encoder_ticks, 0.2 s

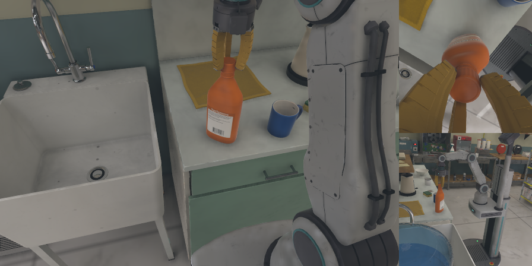R joints -5 23 76 81 -136, 490 36 1136, 0 0 -100, -63 -77 0, 36. Torso joints 495. Camera -28 231 1452, 68 -16 -71, -22 -97 1
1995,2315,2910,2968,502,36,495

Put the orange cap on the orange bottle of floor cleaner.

1995,2314,2916,2962,327,2,495
